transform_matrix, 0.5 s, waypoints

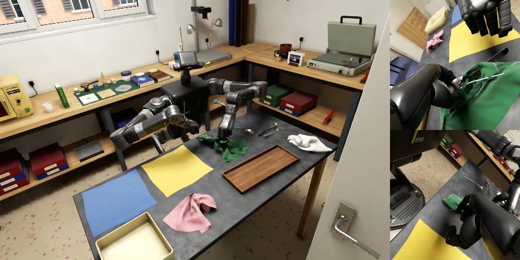R 334 -180 85, 0 0 -100, -11 99 0, 17, tips 17 24 106, 17 70 108, 7 43 75, -10 40 66, -21 39 59. L 458 -43 77, 0 0 -100, -39 92 0, 2, tips 17 -39 123, 24 -58 125, 6 -53 125, -10 -42 56, -22 -41 51. Base. Camera 1252 -754 823, -70 46 -54, 59 80 -8
right matrix: -0.994 -0.111 -0.001 0.334 -0.111 0.994 0.000 -0.180 0.001 0.000 -1.000 0.085; gripper: 0.017; thumb: 0.017 0.024 0.106; index: 0.017 0.070 0.108; middle: 0.007 0.043 0.075; ring: -0.010 0.040 0.066; little: -0.021 0.039 0.059
left matrix: -0.922 -0.387 -0.003 0.458 -0.387 0.922 0.001 -0.043 0.002 0.002 -1.000 0.077; gripper: 0.002; thumb: 0.017 -0.039 0.123; index: 0.024 -0.058 0.125; middle: 0.006 -0.053 0.125; ring: -0.010 -0.042 0.056; little: -0.022 -0.041 0.051
base: 0.000 0.000 0.000

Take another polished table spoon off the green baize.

right matrix: -0.877 -0.480 -0.003 0.343 -0.480 0.877 0.001 -0.129 0.002 0.002 -1.000 0.102; gripper: 0.018; thumb: 0.017 0.025 0.107; index: 0.017 0.071 0.108
left matrix: -0.922 -0.387 -0.004 0.459 -0.387 0.922 0.000 -0.042 0.004 0.002 -1.000 0.077; gripper: 0.000; thumb: 0.017 -0.055 0.117; index: 0.023 -0.051 0.122; middle: 0.006 -0.044 0.120; little: -0.021 -0.041 0.052
